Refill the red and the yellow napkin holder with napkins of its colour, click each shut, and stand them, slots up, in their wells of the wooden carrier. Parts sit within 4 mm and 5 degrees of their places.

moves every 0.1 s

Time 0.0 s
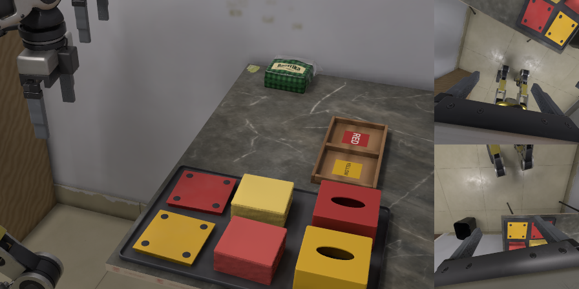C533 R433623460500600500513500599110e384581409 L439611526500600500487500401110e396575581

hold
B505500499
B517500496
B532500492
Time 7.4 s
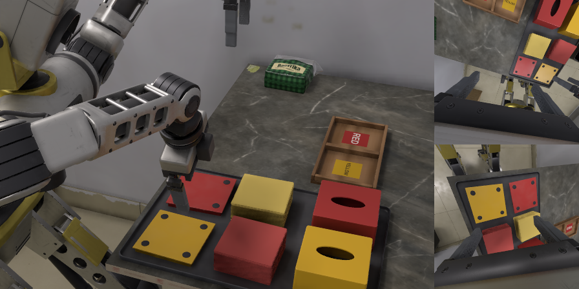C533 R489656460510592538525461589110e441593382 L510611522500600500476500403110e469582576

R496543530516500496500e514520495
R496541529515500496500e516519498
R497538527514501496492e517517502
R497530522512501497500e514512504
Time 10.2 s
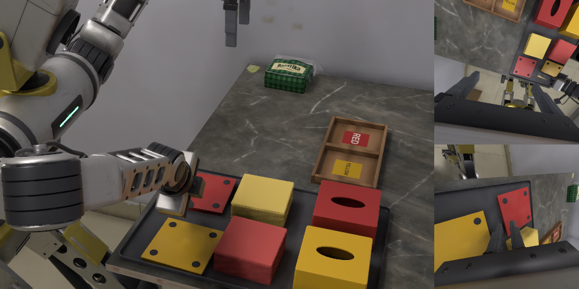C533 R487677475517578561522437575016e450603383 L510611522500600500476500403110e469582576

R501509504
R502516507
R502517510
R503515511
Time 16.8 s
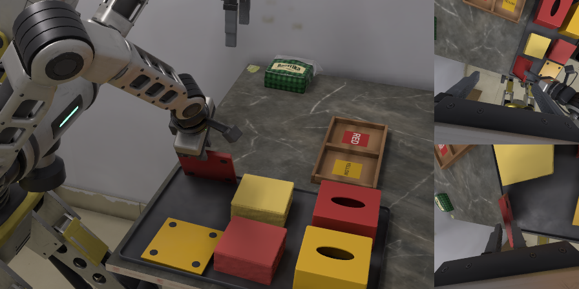C533 R494664497515584553476555420020e448575424 L510611522500600500476500403110e469582576

R497509489506500498500
R495514483509500497500
R494520479513500497500
R494525479511500497500
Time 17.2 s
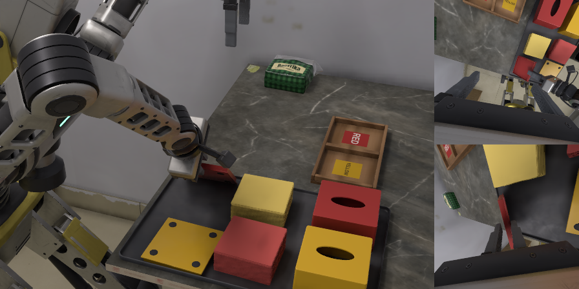C533 R492670491519575563479566428020e452583408 L510611522500600500476500403110e469582576

R495527482507500498500
R496527487
R497526490
R499521494
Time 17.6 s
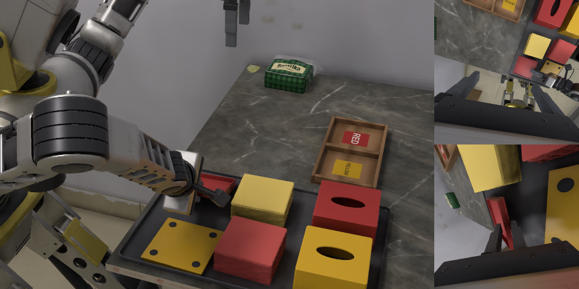C533 R490681484520570568480571433020e456594398 L510611522500600500476500403110e469582576

R499515496
R499509496497500501500
R498504495494500502500
R499502495492500502500
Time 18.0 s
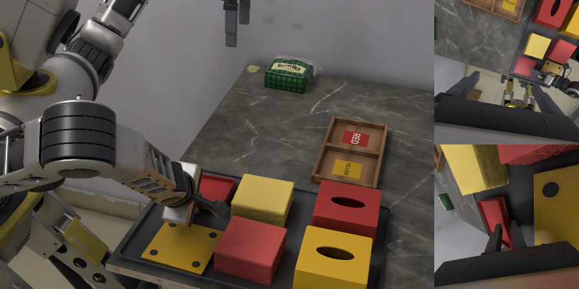C533 R489686482519573565479568430020e458595400 L510611522500600500476500403110e469582576

R499501496492500502500
R499501497495500502500
R500500499498500501500
hold
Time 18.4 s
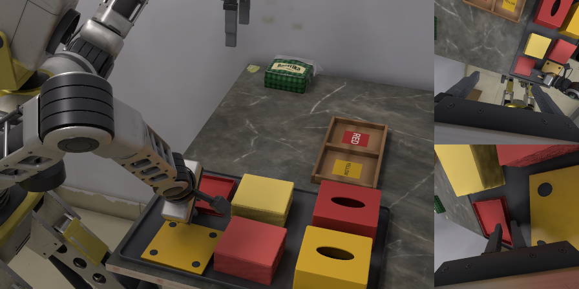C533 R489686481517579559478562425020e457590405 L510611522500600500476500403110e469582576

hold
R497491491 L497509493497500501500
R495481480 L494520484494501501500
R492474466 L492532476491502502500e505510508
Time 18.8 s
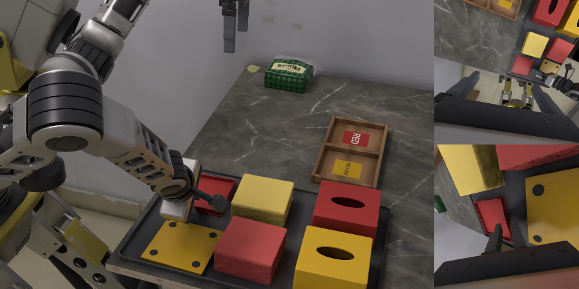C533 R488682477517579559478562425020e452587402 L509615519499600496475496403110e470584577

R489471455 L490540470489502503500e507512508
R487471449e447495454 L489544466488502504500e510514508
R486473447e444511446 L488544466487503503500e512515506
R487474445e441528442 L488544465486503503500e513516505
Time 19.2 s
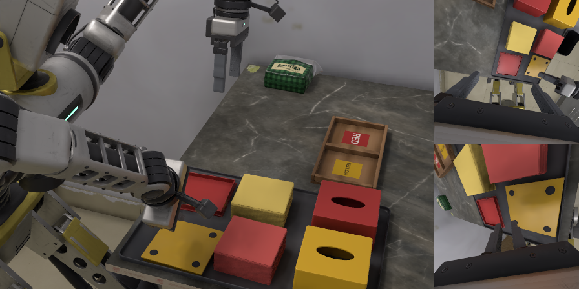C533 R483670457518578560478562425020e431586382 L504633506494598480472479406110e473589580

R487475443e440540446 L488545465486502504500e515517502
R487475442e442551454 L488546465487502504500e517517499
R487475443e449559464 L488546465487502504500e519518496
R487475444e459560474 L488546464486503504500e520519492
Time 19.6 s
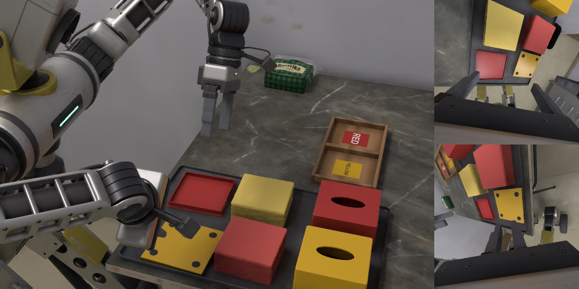C533 R477659433518578560478563425020e406607363 L498653491487592462471460413110e481596579

R488477446e470552484 L489545465486503504500e522520489
R490482456e480536492 L489544466487502504500e523522487
R493487469e489521497 L489541468488502504492e522522486
R496493483 L491533475490502503500
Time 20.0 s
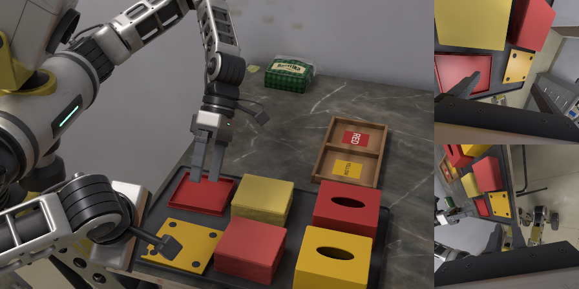C533 R472651415518578560478562425020e396624358 L493671476480582446472443423102e490605573

L494523483493501502492
L497512491496500501500
L499505497499500500492
hold
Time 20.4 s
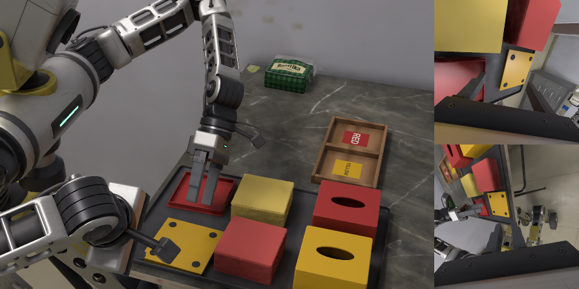C533 R472650413517579559478562425020e396625358 L491677472477578441472437427086e493609571

L501500500500500500492
hold
L500500500500500500492
L500500500
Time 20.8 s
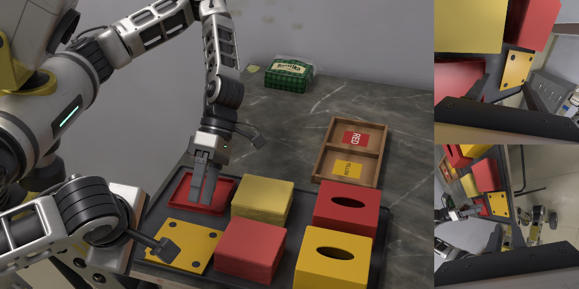C533 R472650413517579559478562425020e396625358 L492677472477578441472437427070e493610571

L500500500500500500492
hold
L500500500500500500492
hold
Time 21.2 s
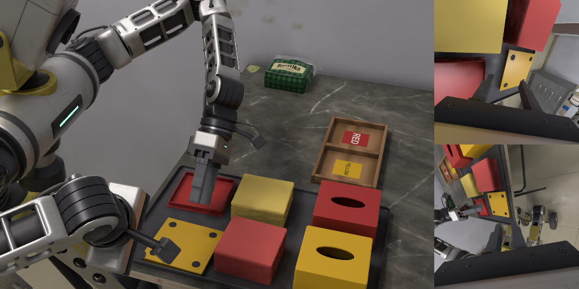C533 R472650413517579559478562425020e396625358 L492677472477578441472437427054e493610571

L500500500500500500492
hold
L500500500500500500492
hold
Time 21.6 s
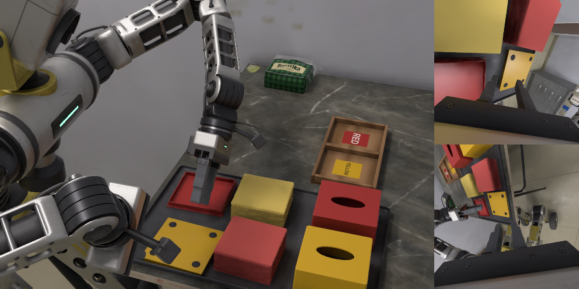C533 R472650413517579559478562425020e396625358 L492677472477578441472437427038e493610571

L500500500500500500492
hold
L500500500500500500492
hold
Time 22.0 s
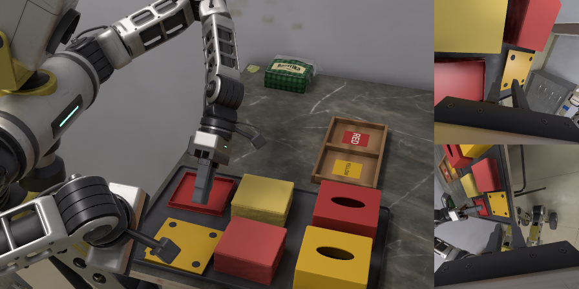C533 R472650413517579559478562425020e396625358 L492677472477578441472437427022e493610571

L500502499500500500494
L500508497
L499514494
L498516490
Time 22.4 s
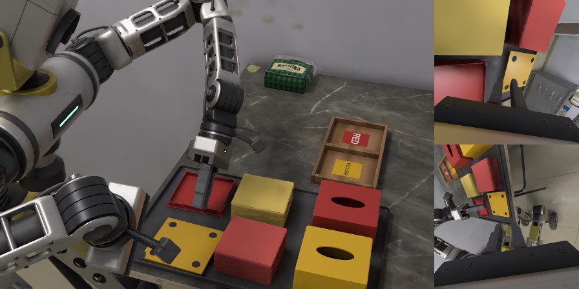C533 R472650413517579559478562425020e396625358 L491681470477578441472437427016e495611569

L497515489
L497511491
L497508494
R500499500 L498505496
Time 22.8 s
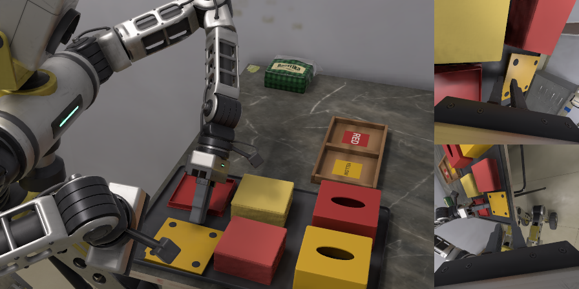C533 R472650413517579559478562425020e396625358 L490686467477578441472437427016e497612564

L499504497
L499502496
L498500496
L499497497
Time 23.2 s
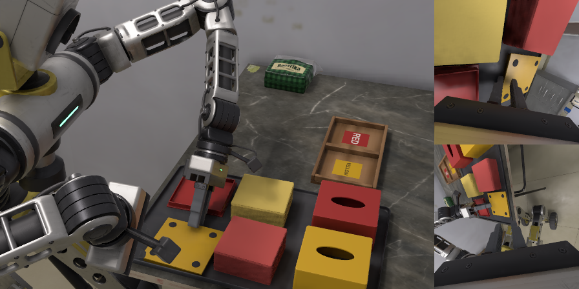C533 R472650413517579559478562425020e396624358 L490687465477578441472437427016e498612562

L499495498
L499491498
L499487497500501501500e498493499
L499482495
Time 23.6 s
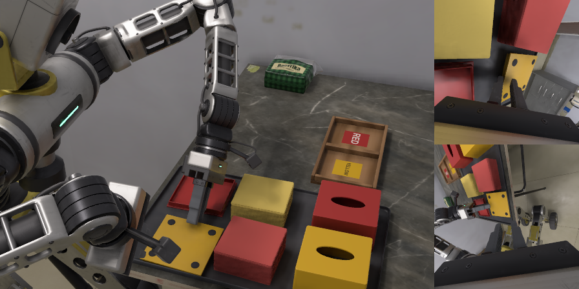C533 R472650413517579559478562425020e396624358 L489683464477578442472437427016e497610562

L498478492
L496477490
L495477487
L494479485
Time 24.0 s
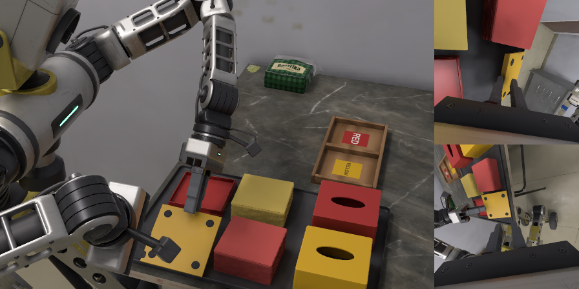C533 R472650414517579559478562425020e396624358 L488673461477578442472437427017e496605560

L493482483
L493487484
L494491485499500500493
hold
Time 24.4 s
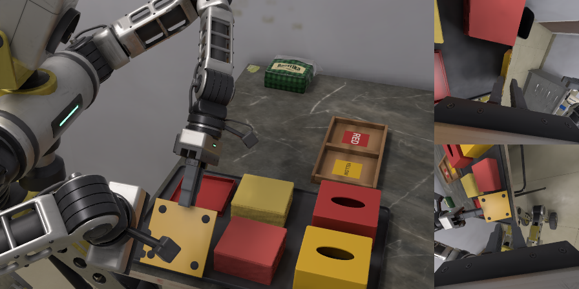C533 R472650414517579559478562425020e396624358 L486666455477578441472437427009e495601556

L497502495500501501497
hold
L497505497500501500497
hold
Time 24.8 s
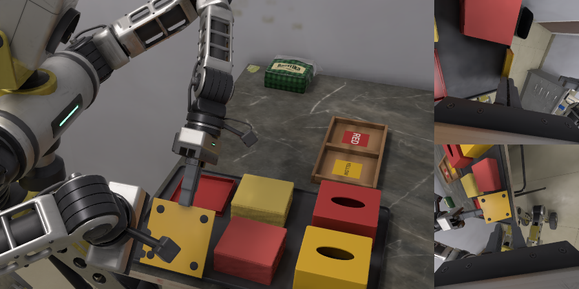C533 R472650414517579559478562425020e396624358 L486665454477578441472437428002e495601555

hold
L498506498
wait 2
L498498498501499501500
L498491498502496503500
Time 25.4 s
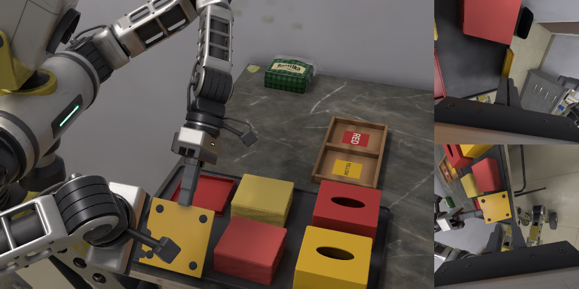C533 R472650413517579559478562425020e396624358 L485664454477578441474437427002e495601555

L499485498505488509500e492484496
L500483500508478516500
L501483500511469522500
L500485500513463525500
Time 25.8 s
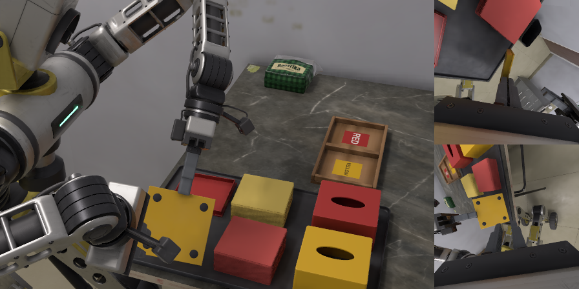C533 R472650413517579559478562425020e396624358 L485657454478580444517447417002e491593553

L500487500514460526500e480472488
L500489499514459525500e478472486
L500492499514458525500e478474485
L500494500514458525500e478477484
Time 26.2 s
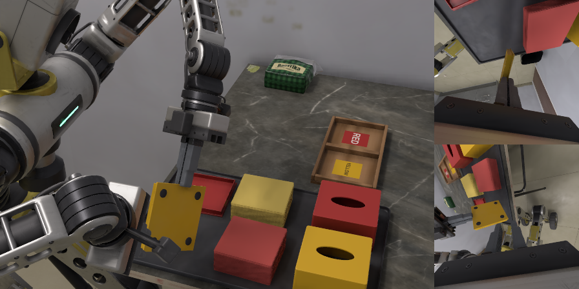C533 R472650413517579559478562425020e396624358 L485653453480583449577481439002e482581548

L501496500513457524500e478479483
L500498500513457523500e481483485
L500499500513456523500e489490489
L500501500513456522500e496496492
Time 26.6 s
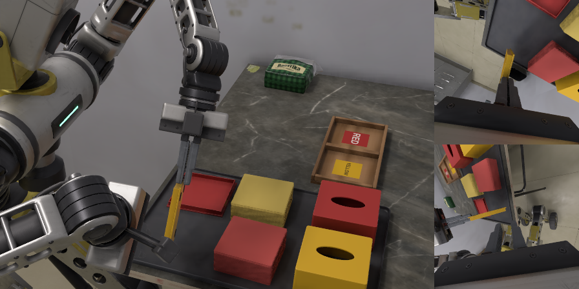C533 R472650413517579559478562425020e396624358 L485652453483587454598519498002e474575542

L500503500513455521500e498499493
L500506500512455521500e497499491
L500508500511455521500e497499490
L500511500511456519500e499499489
